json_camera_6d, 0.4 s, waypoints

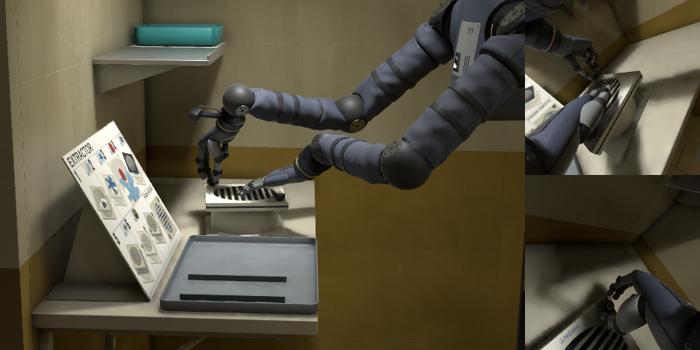R -123 1 2112, -1 98 22, -52 -19 83, 32, tips 16 23 124, 24 70 125, 6 72 126, -10 42 58, -22 41 53. L 42 84 2021, -11 92 39, 82 30 -49, 30, tips 55 -104 75, 27 -144 97, 4 -153 102, -18 -145 97, -40 -122 85. Camera 563, 1 -98 -21
{"right": {"position": [-0.123, 0.001, 2.112], "rotation": [-0.854, 0.107, -0.509, -0.520, -0.192, 0.832], "gripper": 0.032, "thumb": [0.016, 0.023, 0.124], "index": [0.024, 0.070, 0.125], "middle": [0.006, 0.072, 0.126], "ring": [-0.010, 0.042, 0.058], "little": [-0.022, 0.041, 0.053]}, "left": {"position": [0.042, 0.084, 2.021], "rotation": [0.562, -0.265, 0.784, 0.820, 0.303, -0.485], "gripper": 0.030, "thumb": [0.055, -0.104, 0.075], "index": [0.027, -0.144, 0.097], "middle": [0.004, -0.153, 0.102], "ring": [-0.018, -0.145, 0.097], "little": [-0.040, -0.122, 0.085]}}

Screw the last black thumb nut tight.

{"right": {"position": [-0.123, 0.003, 2.113], "rotation": [-0.276, 0.203, -0.940, -0.961, -0.065, 0.268], "gripper": 0.035, "thumb": [0.015, 0.022, 0.124], "index": [0.024, 0.071, 0.125], "middle": [0.006, 0.072, 0.126], "ring": [-0.010, 0.040, 0.066], "little": [-0.021, 0.039, 0.058]}, "left": {"position": [0.045, 0.093, 2.021], "rotation": [0.557, -0.274, 0.784, 0.828, 0.261, -0.497], "gripper": 0.028, "thumb": [0.055, -0.103, 0.075], "index": [0.027, -0.144, 0.096], "middle": [0.005, -0.150, 0.106], "ring": [-0.019, -0.134, 0.107], "little": [-0.040, -0.122, 0.086]}}
